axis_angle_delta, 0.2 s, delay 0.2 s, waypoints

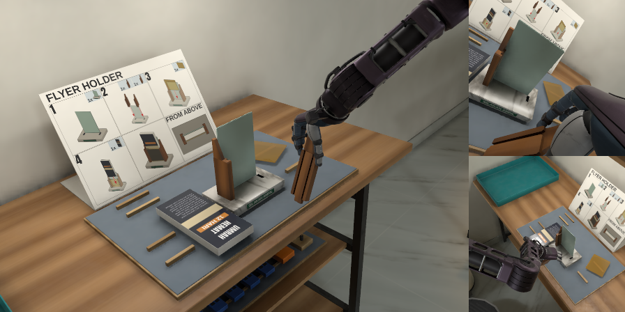R 410 -404 154, 8 3 -100, 76 -65 4, 57, tips 11 -5 104, 17 48 106, 3 82 105, -11 82 102, -23 83 89. Base. Camera 204 427 634, 35 -80 -49, -93 -36 -8

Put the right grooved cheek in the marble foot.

position: -3.0 4.0 0.4; rotation: 0.83 -0.50 -0.26 7.7; gripper: 4.2; thumb: 0.0 0.4 0.1; index: 0.0 -0.5 -0.1; middle: 0.0 0.0 0.0; ring: 0.0 -0.1 0.0; little: 0.0 0.0 0.0
base: 0.0 0.0 0.0
